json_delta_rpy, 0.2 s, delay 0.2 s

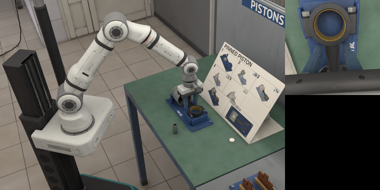R 557 233 66, 1 0 -100, -73 -68 -1, 40. Camera 867 -1011 1136, -32 72 -61, 94 33 -10

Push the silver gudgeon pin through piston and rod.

{"arm": {"position": {"x": -3.3, "y": -12.7, "z": 24.3}, "grip": 0.45}}
